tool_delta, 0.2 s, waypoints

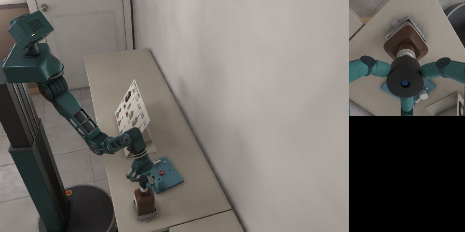R -101 1144 856, 0 100 0, -63 0 78, 42, tips 0 -32 137, 25 14 136, -24 14 136. Base. Camera 1377, 2 66 75, 100 -3 0

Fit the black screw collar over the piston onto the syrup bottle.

R501501534500499499485t500505498i494496497m505496498 B500500500
